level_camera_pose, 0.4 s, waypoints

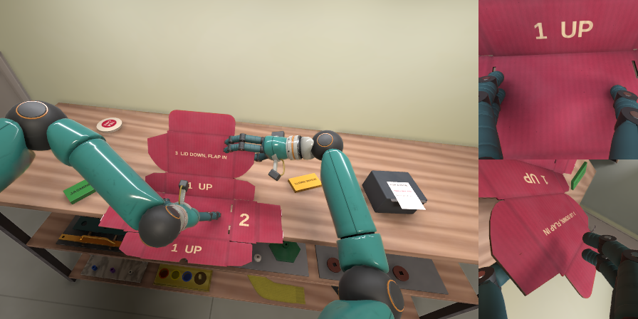R 15 426 468, -88 38 28, -46 -80 -37, 61, tips 0 -40 145, 12 38 146, -12 38 146. L -104 559 360, 7 76 64, 99 4 -15, 126, tips 0 75 145, 12 -74 147, -12 -75 146. Base. Camera 578, 4 70 71, 100 -6 0
R504607367412538528454420463061t500500500i500500500m500500500 L474640340507576564599504485126t500500500i500500500m500500500 B500500500

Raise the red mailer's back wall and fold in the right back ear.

R502604344412531537452436440059t500502500 L474642340506577564599505485126m500504502
